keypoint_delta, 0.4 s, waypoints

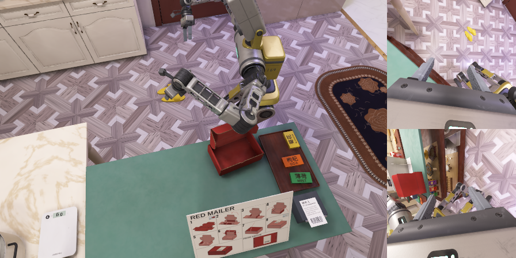R -67 963 1230, 1 71 -71, -36 66 66, 79. L -119 853 716, -28 86 42, 69 -12 71, 80. Base. Camera 1960, -3 86 51, 100 3 0

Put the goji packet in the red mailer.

R500499499500502499502501501 L500499501499500499501501497 B501500550
